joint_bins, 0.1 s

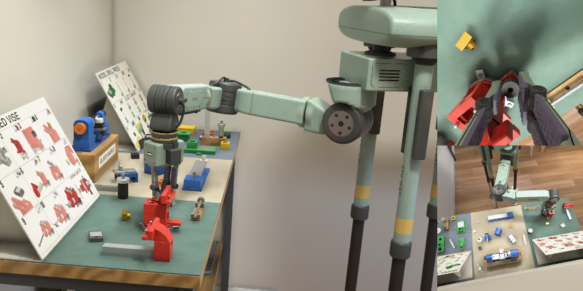R joints 39 93 -83 102 -86 97 118, 720 101 858, 1 -1 -100, -82 -57 0, 22. Torso joints 619. Base. Camera 836 1540 1355, -17 -96 -24, -99 16 4

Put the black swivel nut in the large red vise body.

129 127 128 128 128 127 128 1 128 128 128 128
